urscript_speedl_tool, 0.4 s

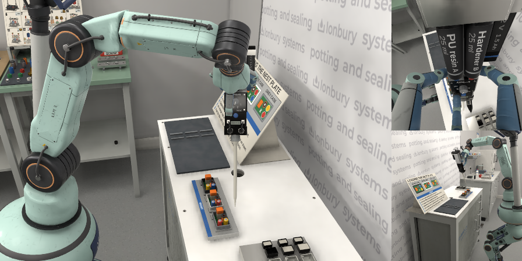R 94 472 942, 8 76 64, 80 33 -50, 70, tips 0 -26 145, 37 30 147, -47 28 144. Base. Camera 845, 0 53 85, 100 0 0

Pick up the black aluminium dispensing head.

speedl(in_tool([-0.030, -0.106, -0.042, 0.29, 0.49, 0.09]), a=5)
rq_move(157)
set_thumb([0.000, 0.000, 0.000])
set_index([0.000, 0.000, 0.000])
set_middle([0.000, 0.000, 0.000])
set_base([0.000, 0.000, 0.000])
